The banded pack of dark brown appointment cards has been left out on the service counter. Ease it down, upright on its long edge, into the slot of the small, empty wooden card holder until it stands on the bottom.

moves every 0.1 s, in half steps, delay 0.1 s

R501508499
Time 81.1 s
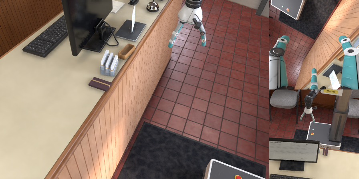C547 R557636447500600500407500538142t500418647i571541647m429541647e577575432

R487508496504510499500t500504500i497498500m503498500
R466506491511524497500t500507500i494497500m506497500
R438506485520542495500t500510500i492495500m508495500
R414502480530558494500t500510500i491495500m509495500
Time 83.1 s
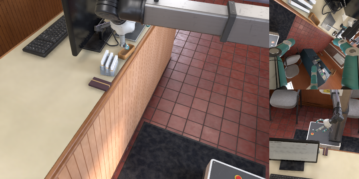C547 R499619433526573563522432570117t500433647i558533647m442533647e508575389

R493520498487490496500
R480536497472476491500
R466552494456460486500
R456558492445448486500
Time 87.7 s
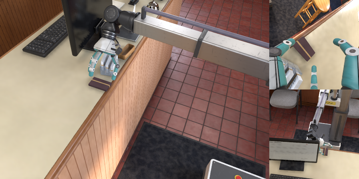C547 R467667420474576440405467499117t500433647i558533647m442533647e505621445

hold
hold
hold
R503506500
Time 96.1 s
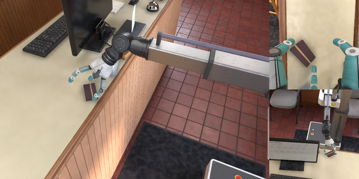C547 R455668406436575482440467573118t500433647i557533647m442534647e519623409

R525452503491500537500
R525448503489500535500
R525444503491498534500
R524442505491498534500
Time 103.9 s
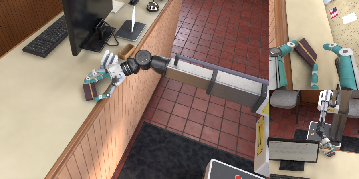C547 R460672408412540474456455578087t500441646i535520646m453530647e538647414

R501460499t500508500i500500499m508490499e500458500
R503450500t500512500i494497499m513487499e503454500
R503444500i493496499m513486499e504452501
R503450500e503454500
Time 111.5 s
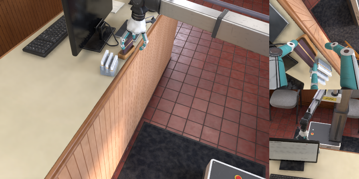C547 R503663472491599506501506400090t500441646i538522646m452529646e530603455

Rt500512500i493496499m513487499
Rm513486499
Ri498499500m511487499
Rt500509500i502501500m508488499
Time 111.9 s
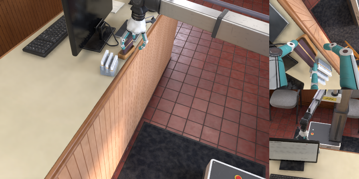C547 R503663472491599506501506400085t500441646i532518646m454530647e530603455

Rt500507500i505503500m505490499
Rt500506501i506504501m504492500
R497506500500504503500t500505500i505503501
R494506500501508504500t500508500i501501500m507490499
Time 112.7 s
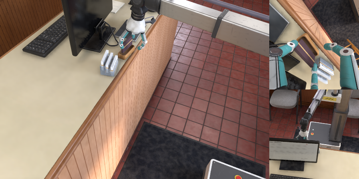C547 R502663472489599506497506400085t500442647i533519645m453529646e530603454

Rt500509500i502501500m508488499
Rt500507500i505503501m506490500
Rt500505500i507504501m504492500
Ri506504501m504493500
R501510499t500507500i502501500m506491500
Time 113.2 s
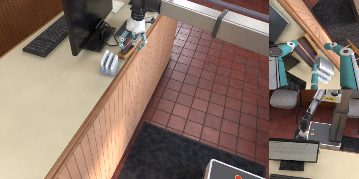C547 R502663472489599506497506400089t500441646i537521646m453530647e531603454

Rt500511500i495497499m511488499
R501512499t500512500i493496499m513486499
R503512500
R503514500m512486499
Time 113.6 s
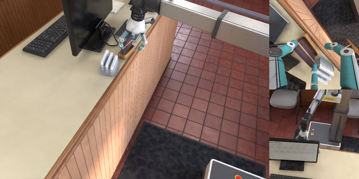C547 R502664472489599506497506400086t500441646i533519646m453529647e531604454

R503516500t500510500i501500500m509487499
R501516499t500508500i504502500m506489499
R501516499t500506501i506503501m505491500
R501516499t500505500i506504501m504492500
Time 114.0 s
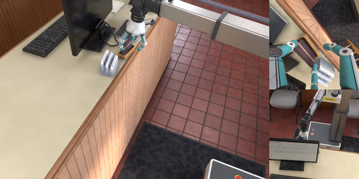C547 R502666472489599506497506400085t500441646i533519646m453530647e531605454

R503518500t500507500i502502500m506491499
R503518500t500511500i496498499m511488499
R503516500t500512500i493496499m513487499
R501516499t500512500m513486499
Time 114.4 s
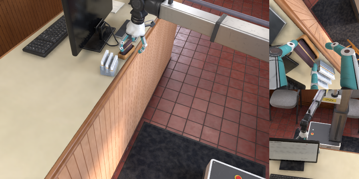C547 R502668472489599506497506400089t500441646i537522646m453529646e531608454

R501516499i497498500m512486499
R501516499t500509500i502501500m508488499
R503514500t500507500i505502500m505490499
R503512500t500506500i506503501m504491500
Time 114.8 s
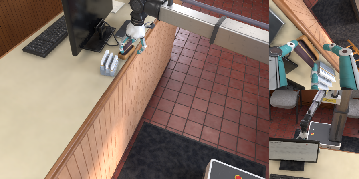C547 R502670472489599506497506400084t500441646i532519646m454530646e531610454

R503510500t500505500i506503501m504492500
R501506499t500507500i502501500m507491500
hold
hold
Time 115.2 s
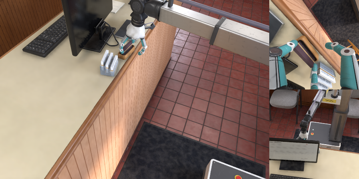C547 R502670472489599507497506400090t500441646i538522646m452529646e531610454

Rm506490500
R503506500
Rt500506500m506493500
Rt500502500m503497500
Rt500499500m500501500
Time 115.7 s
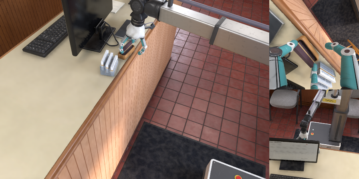C547 R502670472489599506497506400089t500441646i537521646m452529646e531610454

Ri501500500
Rt500499500i501501500m499500500
Rt500499500i502501500m499500500
Rt500498500i503502500m497500500
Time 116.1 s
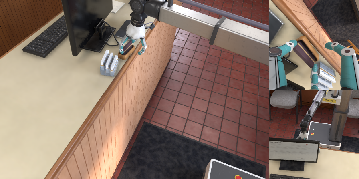C547 R502670472489599506497506400092t500439646i538522646m451531646e531610454

Rt500495500i507504500m494502500
Rt500493500i512507501m492503500
Rt500496500i514508501m494502500
Rt500499500i511507500m497500500
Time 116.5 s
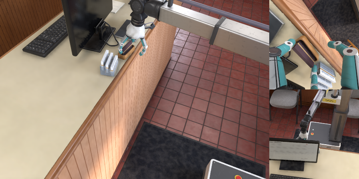C547 R502670472489599506497506400110t500433646i549528647m444533646e531610454

Rt500502500m500499500
Rt500503500i503502500
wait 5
R501504499
R501494499e499486501
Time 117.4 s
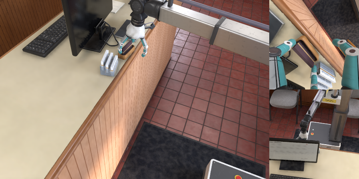C547 R502670472489599506497506400113t500436646i556532647m444532646e531610454

R501476499e499470501
R503460500e500458500
R503448500e501452499
R503446500e501452499
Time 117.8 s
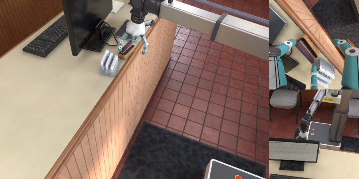C547 R502665472489599506497506400113t500436646i556532647m444532646e531605454

R501446499e501454499
R501448499e500454500
R501454499e499454501
R503470500e497462503
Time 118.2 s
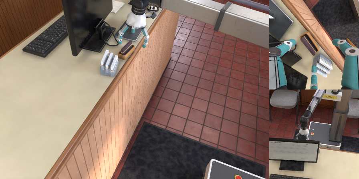C547 R502654472488599507497506400113t500436646i556532647m444532646e531592454

hold
hold
hold
hold
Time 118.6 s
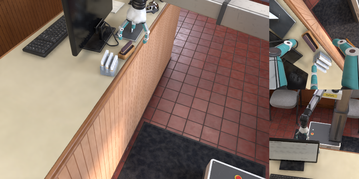C547 R502650472489599506497506400113t500436646i556532647m444532646e531590454

hold
hold
hold
hold
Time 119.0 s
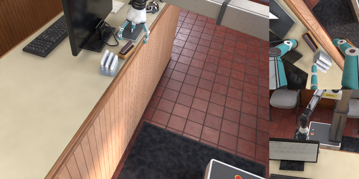C547 R502650472489599506497506400113t500436646i556532647m444532646e531590454

hold
hold
hold
hold
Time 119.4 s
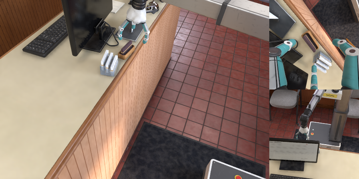C547 R502650472489599506497506400113t500436646i556532647m444532646e531590454

done
